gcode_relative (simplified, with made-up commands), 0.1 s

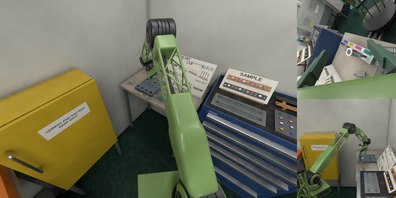R 793 22 171, -80 -41 -43, -10 80 -59, 104. Base. Head -5 44. Camera 22 187 741, 72 -6 -69, -9 -100 0

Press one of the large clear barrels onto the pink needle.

G91 G1 X6.1 Y1.1 Z0.3 A-2.2 B-3.4 C-5.7 S104.0
